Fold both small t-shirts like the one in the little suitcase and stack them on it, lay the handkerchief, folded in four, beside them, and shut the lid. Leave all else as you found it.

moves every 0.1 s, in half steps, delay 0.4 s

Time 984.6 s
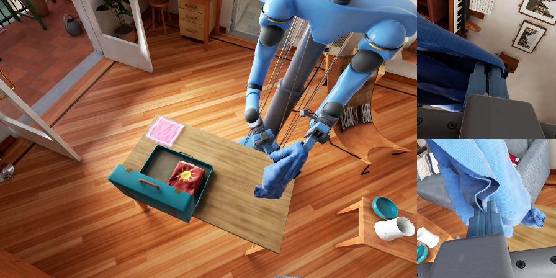C558 R586730368538526411409525468003e580739494 L597682347439527426492404472007e660734425

R467474490509484557500 L509520489512494492500
R468472486508484559500 L509520489512494492500
R466470484508482559500 L511520491512494492500
R468468486509482557500 L511520491511494491500
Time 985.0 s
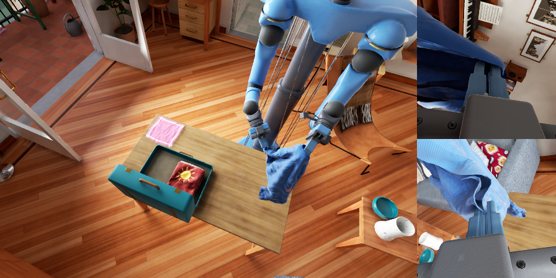C558 R579724372532534412407528478003e580739493 L600685346444535425486407467007e658733422

R466468487508484559500 L511520491511496491500
R465468486508484559500 L511520493512496492500
R465468486509484557500 L511520493512494492500
R465466483509484557500 L511520491512494492500
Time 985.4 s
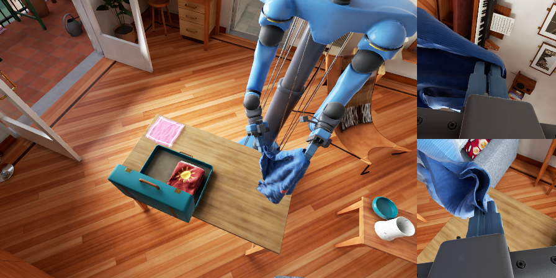C558 R571718369523552418407487466003e575738477 L602690343450545426482411458007e657732420

R463466485508484559500 L511520491512494492500
R463466485508484559500 L511520491512494492500
R463464485508484559500 L511518493512494492500
R468466486508484556500 L510516495512496492500
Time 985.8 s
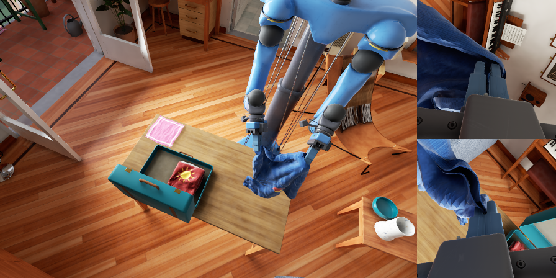C558 R563711366507565424426452453003e572734461 L604695342456555429478417449007e655730417

R480478493506490534500 L505510497507498495500
hold
R500498500499500502500
hold
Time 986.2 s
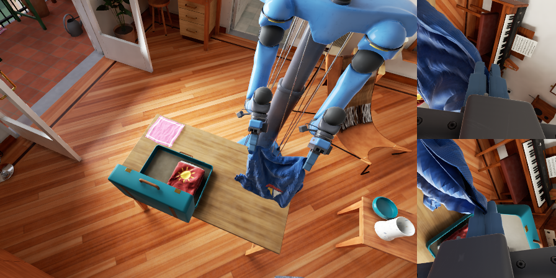C558 R555703363485568428461429441003e571730449 L607699339463564432476423441007e654729414

hold
hold
hold
hold
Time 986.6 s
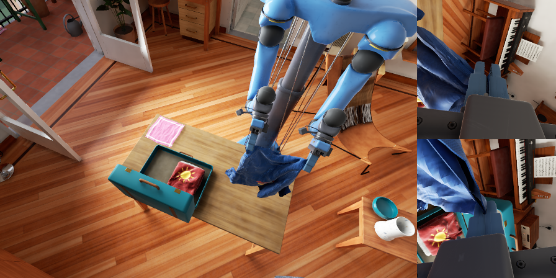C558 R552701361478567429474426438003e572728446 L607701339465567434475425438007e653728413

hold
hold
hold
hold
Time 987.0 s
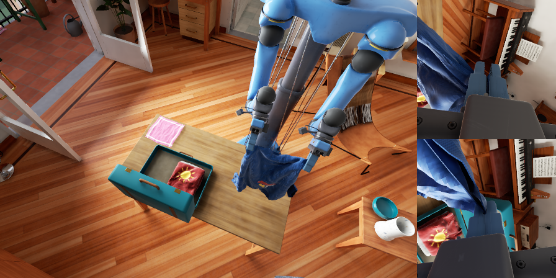C558 R552701361478567429474426438003e572728446 L607701339465566434475425438007e653728413

hold
hold
hold
hold
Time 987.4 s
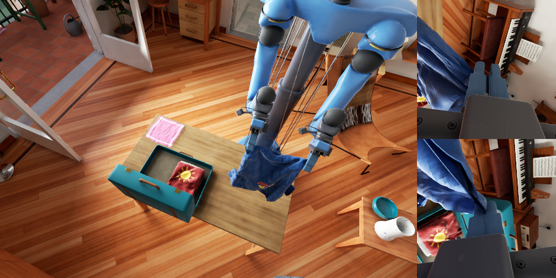C558 R552701361478567429474426438003e572728447 L607701339465566434475425438007e653728413

hold
hold
hold
hold
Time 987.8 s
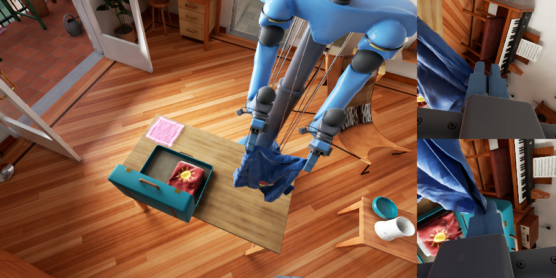C558 R552701361478567429474426438003e572728447 L607701339465566434475425438007e653728413

hold
hold
hold
hold
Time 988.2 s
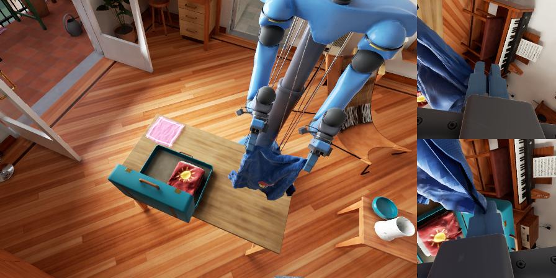C558 R552701361478567429474426438003e572728447 L607701339465566434475425438007e653728413

hold
hold
hold
hold
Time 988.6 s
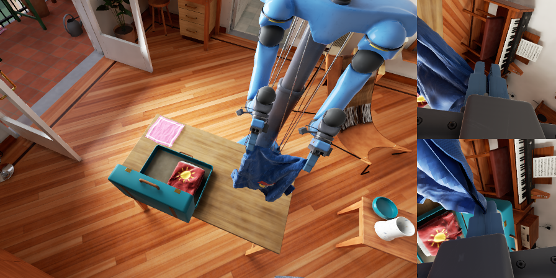C558 R552701361478567429474426438003e572728447 L607701339465566434475425438007e653728413

hold
hold
hold
hold
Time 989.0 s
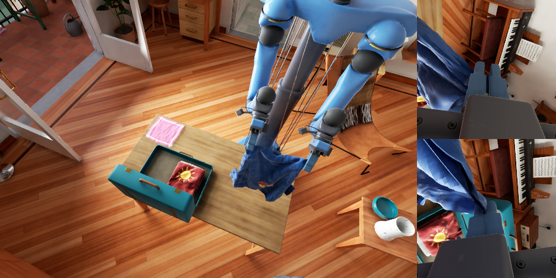C558 R552701361478567429474426438003e572728447 L607701339465566434475425438007e653728413

hold
hold
hold
hold
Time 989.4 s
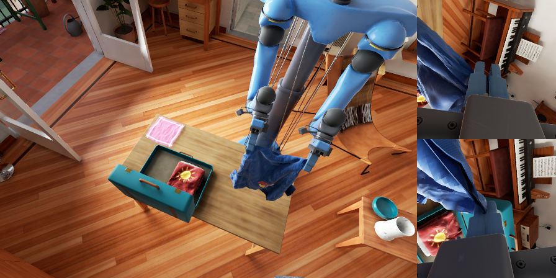C558 R552701361478567429474426438003e572728447 L607701339465566434475425438007e653728413

hold
hold
hold
hold
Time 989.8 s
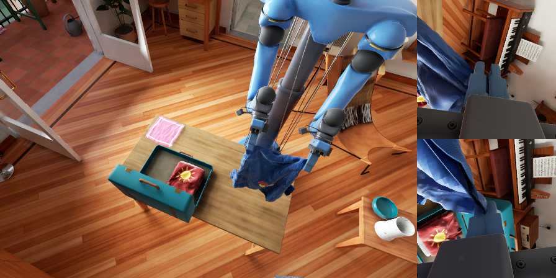C558 R552701361478567429474426438003e572728447 L607701339465566434475425438007e653728413

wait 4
R495500503 L506500500501498498500
R490500505502502501500 L511500496500498497500
R488498505500502503500 L511500496498498499500
R489498504500502503500 L511500496498498499500
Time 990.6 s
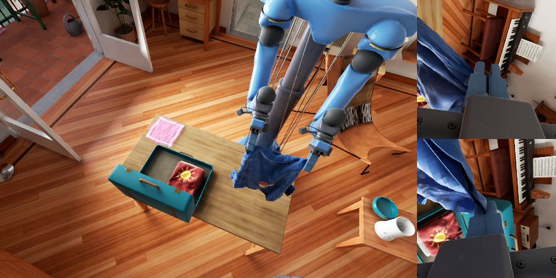C558 R552701361478567429474426438003e572728447 L607701339465566434475425438007e653728413

R490500505 L512498495500498497500
R490500505502502501500 L511498496500498497500
hold
R496498502
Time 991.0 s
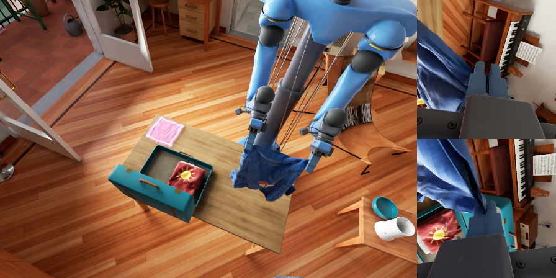C558 R550701362477567429475426438003e571728447 L609701338467567433475425438007e654728413

R499498502
hold
hold
hold
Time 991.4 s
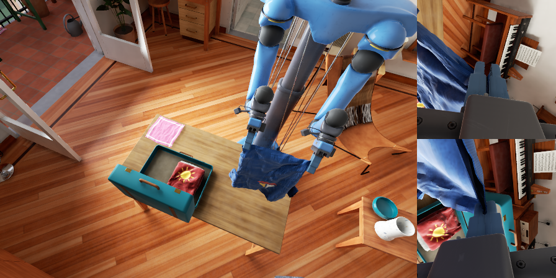C558 R548701363476567430474426438003e571728447 L611701337469567433474426438007e654728413

hold
hold
hold
hold
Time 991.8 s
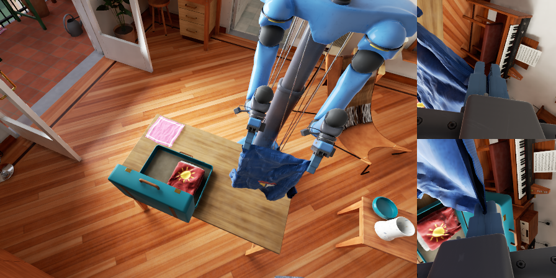C558 R548701363476567430474426438003e571728447 L611701337469567433474426438007e654728413

hold
hold
hold
hold
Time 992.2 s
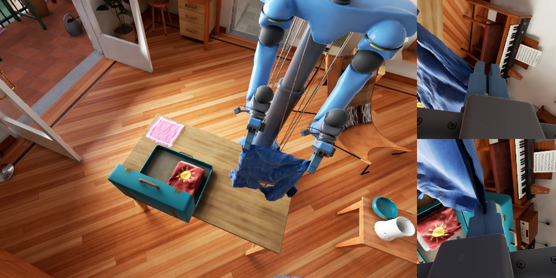C558 R548701363476567430474426438003e571728447 L611701337469567433474426438007e654728413

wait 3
B495499500
B483498500
L502498504 B469497499
B457497499
B448496499
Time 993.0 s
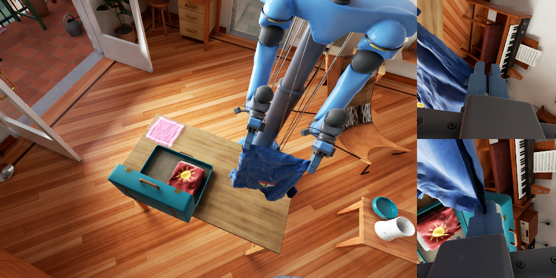C558 R548701363476567430474426438003e571728447 L611701337469567433474426438007e654728413

B442496499
B440496499
B442496499
B447496499
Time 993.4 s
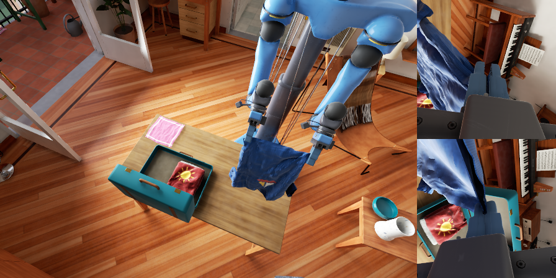C558 R552702376476568431474426437003e574728458 L615702350469567433474426438007e658728424

B454496499
B464497499
B476498499
B490499500
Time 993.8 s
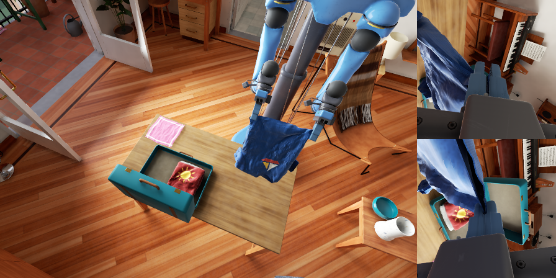C558 R561700404475567430474426438003e583728484 L624700378468567433474425439007e666728450

hold
hold
hold
hold
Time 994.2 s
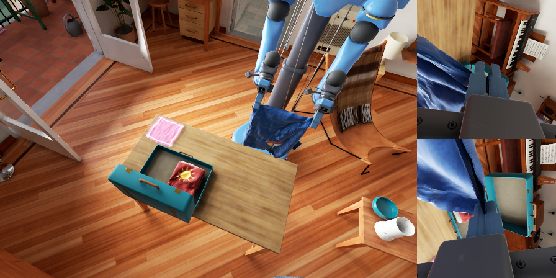C558 R565700419475567430474426438003e588728500 L627700393468566432474425439007e671728466

hold
hold
hold
hold
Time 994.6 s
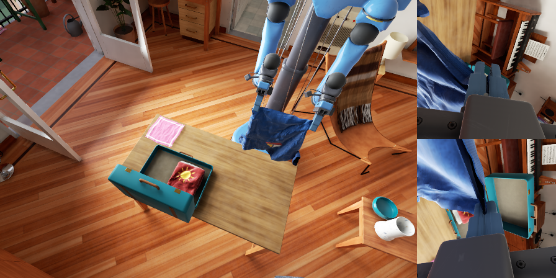C558 R564701415475568431474426438003e588728500 L627702389468567433474426438007e671728466

hold
hold
hold
hold
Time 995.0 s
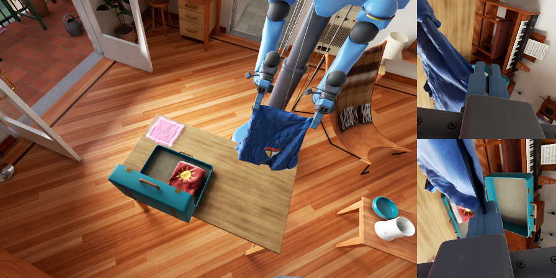C558 R565700418475567430474426438003e588728500 L627700392468567433474425439007e671728466

hold
hold
hold
hold
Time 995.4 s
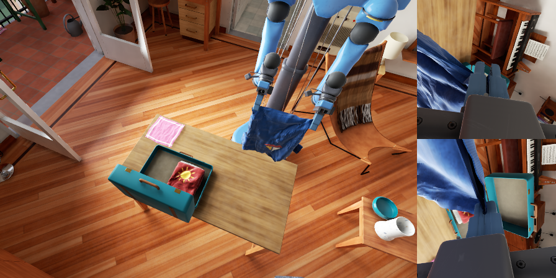C558 R564701416475567430474426438003e588728500 L627701390468567433474426438007e671728466

hold
hold
hold
hold
